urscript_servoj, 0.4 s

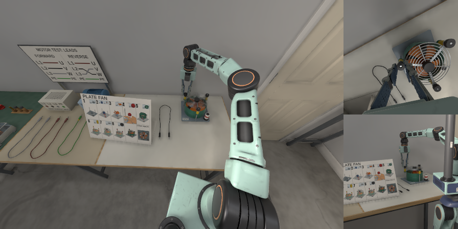R joints 2 72 68 54 -62 85 -138, 634 255 154, -2 0 -100, 9 -100 0, 25. Torso joints 443. Base. Camera -9 158 710, 59 19 -79, 30 -95 0
servoj([0.0321, 1.2596, 1.1917, 0.9344, -1.0822, 1.4788, -2.4115])
rq_move(210)
set_torso([0.443])
set_base([0.000, 0.000, 0.0000])

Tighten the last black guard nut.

servoj([0.0078, 1.2104, 1.0680, 0.9337, -0.9661, 1.4243, -1.4973])
rq_move(227)
set_base([0.000, 0.000, 0.0003])
